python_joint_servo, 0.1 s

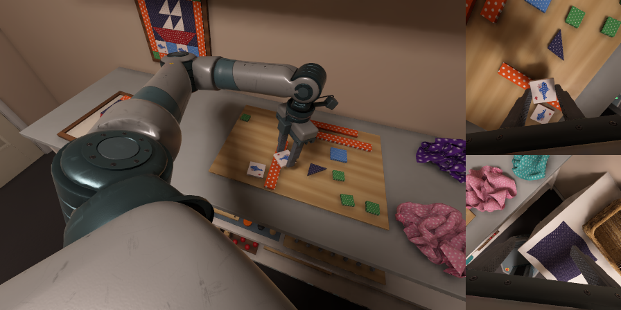R joints 105 68 -80 123 -72 106 -102, 452 -366 274, 0 0 -100, -32 -95 0, 128. L joints 68 56 -70 124 80 -98 47, 494 291 70, 1 0 -100, -30 -95 0, 55. Torso joints 661. Base. Head 52 50. Camera 102 60 581, 39 51 -77, 79 -61 0
right.servo_j([1.831, 1.183, -1.402, 2.152, -1.256, 1.848, -1.789])
right.gripper.move(0.128)
left.servo_j([1.189, 0.985, -1.219, 2.165, 1.404, -1.708, 0.822])
left.gripper.move(0.055)
torso.move(0.661)
base.move(0.000, 0.000, 0.000)
head.move(0.911, 0.873)

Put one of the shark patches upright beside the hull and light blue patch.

right.servo_j([1.831, 1.182, -1.402, 2.152, -1.257, 1.849, -1.788])
left.servo_j([1.126, 1.194, -1.181, 2.265, 1.435, -1.654, 0.996])
left.gripper.move(0.048)
head.move(0.910, 0.873)
